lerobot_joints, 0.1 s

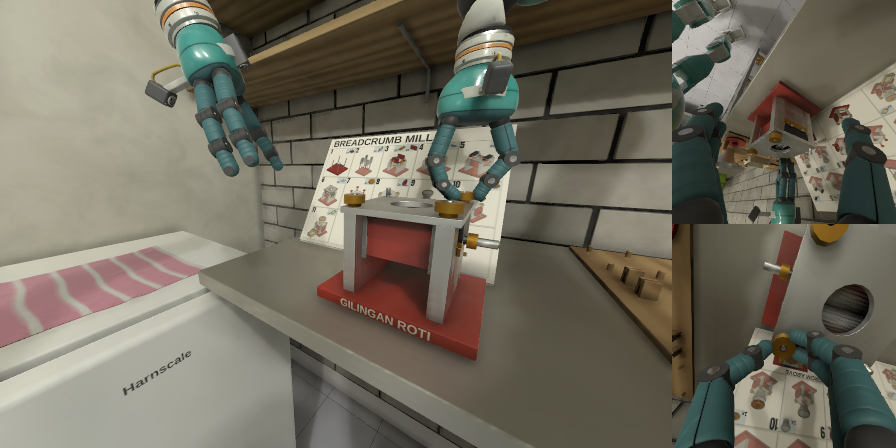R joints 119 83 -105 106 -68 80 165, 433 -309 157, 0 0 -100, 56 83 0, 17, tips 0 -20 145, 12 13 146, -12 16 147. L joints 106 33 -72 62 -61 84 34, 515 -43 197, -14 -40 -91, 94 -34 0, 126, tips 0 75 146, 12 -74 146, -12 -74 147. Torso joints 481. Base. Head -20 14. Camera 196 -32 186, 91 -33 -24, -34 -94 0
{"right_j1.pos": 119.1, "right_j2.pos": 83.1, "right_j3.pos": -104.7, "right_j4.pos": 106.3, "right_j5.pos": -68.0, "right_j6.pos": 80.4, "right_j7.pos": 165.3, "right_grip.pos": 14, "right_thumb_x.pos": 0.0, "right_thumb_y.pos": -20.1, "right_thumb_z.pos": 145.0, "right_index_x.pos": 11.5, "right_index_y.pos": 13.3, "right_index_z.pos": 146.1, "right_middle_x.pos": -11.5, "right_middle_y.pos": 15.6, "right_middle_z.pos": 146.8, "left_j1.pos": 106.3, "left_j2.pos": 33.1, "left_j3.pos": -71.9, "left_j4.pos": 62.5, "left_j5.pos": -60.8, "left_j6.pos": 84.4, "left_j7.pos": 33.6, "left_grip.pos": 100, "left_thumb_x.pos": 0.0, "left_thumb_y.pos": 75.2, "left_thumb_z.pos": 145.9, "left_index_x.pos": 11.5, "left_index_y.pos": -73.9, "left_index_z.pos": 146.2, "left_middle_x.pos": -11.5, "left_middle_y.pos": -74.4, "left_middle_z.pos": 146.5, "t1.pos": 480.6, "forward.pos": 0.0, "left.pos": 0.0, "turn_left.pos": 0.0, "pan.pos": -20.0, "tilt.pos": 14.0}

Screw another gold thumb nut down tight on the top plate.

{"right_j1.pos": 118.8, "right_j2.pos": 83.3, "right_j3.pos": -104.1, "right_j4.pos": 106.2, "right_j5.pos": -68.0, "right_j6.pos": 80.8, "right_j7.pos": 161.1, "right_grip.pos": 3, "right_thumb_x.pos": 0.0, "right_thumb_y.pos": -19.1, "right_thumb_z.pos": 144.5, "right_index_x.pos": 11.5, "right_index_y.pos": 12.9, "right_index_z.pos": 145.6, "right_middle_x.pos": -11.5, "right_middle_y.pos": 14.6, "right_middle_z.pos": 146.3, "left_j1.pos": 106.2, "left_j2.pos": 33.1, "left_j3.pos": -71.9, "left_j4.pos": 62.5, "left_j5.pos": -60.8, "left_j6.pos": 84.4, "left_j7.pos": 33.6, "left_grip.pos": 100, "left_thumb_x.pos": 0.0, "left_thumb_y.pos": 75.2, "left_thumb_z.pos": 145.7, "left_index_x.pos": 11.5, "left_index_y.pos": -74.0, "left_index_z.pos": 146.1, "left_middle_x.pos": -11.5, "left_middle_y.pos": -74.5, "left_middle_z.pos": 146.1, "t1.pos": 480.7, "forward.pos": 0.1, "left.pos": 0.0, "turn_left.pos": 0.0, "pan.pos": -20.0, "tilt.pos": 14.0}
